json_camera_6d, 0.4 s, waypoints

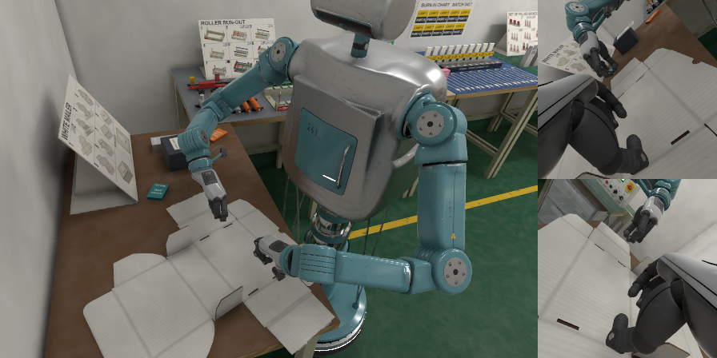R -141 107 974, 2 89 45, 46 39 -80, 17, tips 17 24 107, 17 70 108, 6 44 75. L -3 212 858, -21 65 73, 63 67 -41, 17, tips 17 -25 107, 17 -70 107, 6 -43 74. Base. Camera 766, 7 -78 -62
{"right": {"position": [-0.141, 0.107, 0.974], "rotation": [0.886, -0.226, 0.404, 0.463, 0.386, -0.798], "gripper": 0.017, "thumb": [0.017, 0.024, 0.107], "index": [0.017, 0.070, 0.108], "middle": [0.006, 0.044, 0.075]}, "left": {"position": [-0.003, 0.212, 0.858], "rotation": [0.751, -0.371, 0.547, 0.625, 0.665, -0.408], "gripper": 0.017, "thumb": [0.017, -0.025, 0.107], "index": [0.017, -0.070, 0.107], "middle": [0.006, -0.043, 0.074]}, "base": [0.000, 0.000, 0.000]}

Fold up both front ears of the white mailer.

{"right": {"position": [-0.126, 0.069, 1.066], "rotation": [0.786, -0.339, 0.517, 0.617, 0.378, -0.690], "gripper": 0.017, "thumb": [0.017, 0.024, 0.107], "index": [0.017, 0.070, 0.108], "middle": [0.006, 0.044, 0.075]}, "left": {"position": [0.087, 0.235, 0.878], "rotation": [0.739, -0.381, 0.555, 0.648, 0.627, -0.433], "gripper": 0.017, "thumb": [0.017, -0.024, 0.107], "index": [0.017, -0.069, 0.108], "middle": [0.006, -0.043, 0.075]}, "base": [0.000, 0.000, 0.000]}
